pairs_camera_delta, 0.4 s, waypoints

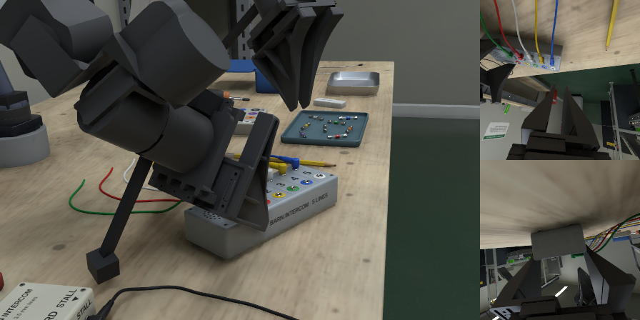R -8 53 557, 61 31 73, -70 -23 68, 75. L 69 -73 656, 39 90 -18, 77 -21 60, 18. Camera 272, -4 -94 -34

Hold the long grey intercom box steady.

R: position x=-1 y=+0 z=+1 rotation rx=+0.4 ry=+0.0 rz=+0.2 grip=-20 | L: position x=+0 y=+0 z=+0
